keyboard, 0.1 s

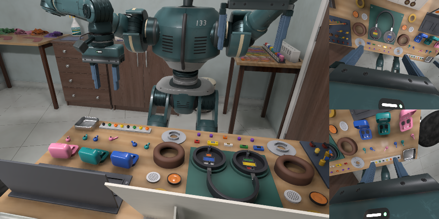R -175 250 631, -1 100 0, -99 0 17, 50. L 187 100 499, 0 100 0, -99 0 17, 110. Base. Camera 1268, 0 47 88, 100 -1 0

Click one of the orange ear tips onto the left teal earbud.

R> a1 f10 w5 e4
